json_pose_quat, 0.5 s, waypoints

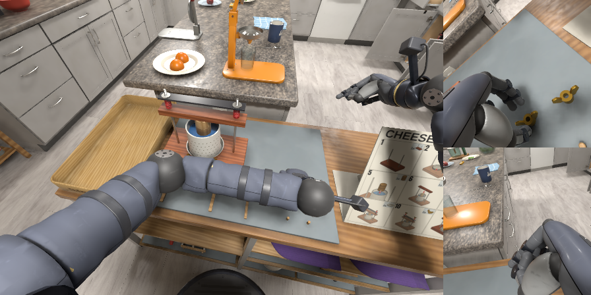R 598 -321 269, 36 59 -72, 85 -52 0, 0, tips 21 44 80, 17 47 124, 6 43 75, -10 40 66, -22 39 60. L 395 -204 53, 0 0 -100, -99 17 0, 31, tips 15 -24 124, 24 -70 125, 6 -70 125, -10 -40 66, -22 -39 59. Base. Head 2 51. Camera 126 3 598, 63 2 -77, 4 -100 0
{"right": {"position": [0.598, -0.321, 0.269], "rotation": [0.184, -0.808, -0.454, -0.327], "gripper": 0.000, "thumb": [0.021, 0.044, 0.080], "index": [0.017, 0.047, 0.124], "middle": [0.006, 0.043, 0.075], "ring": [-0.010, 0.040, 0.066], "little": [-0.022, 0.039, 0.060]}, "left": {"position": [0.395, -0.204, 0.053], "rotation": [0.001, 0.644, -0.765, 0.001], "gripper": 0.031, "thumb": [0.015, -0.024, 0.124], "index": [0.024, -0.070, 0.125], "middle": [0.006, -0.070, 0.125], "ring": [-0.010, -0.040, 0.066], "little": [-0.022, -0.039, 0.059]}, "base": [0.000, 0.000, 0.000], "head": [0.038, 0.884]}

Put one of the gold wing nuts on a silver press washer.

{"right": {"index": [0.017, 0.048, 0.125]}, "left": {"position": [0.396, -0.204, 0.027], "rotation": [0.001, 0.645, -0.765, 0.002], "gripper": 0.030, "index": [0.024, -0.069, 0.125], "little": [-0.021, -0.039, 0.060]}, "head": [0.039, 0.883]}
